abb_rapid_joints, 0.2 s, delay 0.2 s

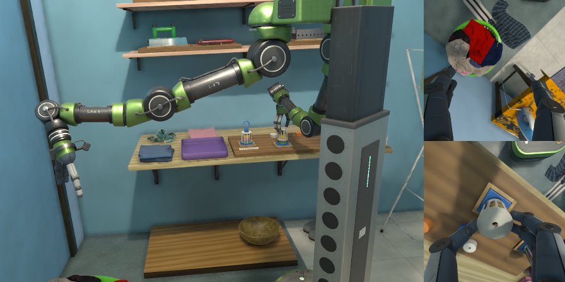R joints 18 15 102 -37 -99 -122, 515 -432 125, 0 2 -100, -3 100 2, 47, tips 0 -32 145, 12 35 147, -12 31 146. L joints 55 65 30 -36 -115 -65, 404 795 222, 0 0 -100, -100 0 0, 126, tips 0 75 145, 12 -74 147, -12 -74 147. Torso joints 619. Base. Camera -668 1106 676, 73 -62 -30, -66 -75 -4
T_ROB_R: MoveAbsJ [18.2,14.9,101.7,-36.8,-98.6,-121.6], vmax, fine, tool0;
T_ROB_R: g_MoveTo 47.2;
T_ROB_R: Set_thumb [0.0,-31.7,144.9];
T_ROB_R: Set_index [11.5,34.6,146.6];
T_ROB_R: Set_middle [-11.5,30.6,146.3];
T_ROB_L: MoveAbsJ [55.5,64.6,29.6,-35.7,-114.8,-64.8], vmax, fine, tool0;
T_ROB_L: g_MoveTo 126.1;
T_ROB_L: Set_thumb [0.0,75.2,145.4];
T_ROB_L: Set_index [11.5,-74.1,146.5];
T_ROB_L: Set_middle [-11.5,-74.1,146.5];
Set_torso [619.0];
Set_base [0.0,0.0,0.0];

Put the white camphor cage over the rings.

T_ROB_R: MoveAbsJ [18.2,14.1,100.4,-36.7,-97.0,-120.4], vmax, fine, tool0;
T_ROB_R: g_MoveTo 32.5;
T_ROB_R: Set_thumb [0.0,-21.7,143.0];
T_ROB_R: Set_index [11.5,24.2,145.0];
T_ROB_R: Set_middle [-11.5,23.8,145.2];
Set_base [0.0,-0.2,0.0];
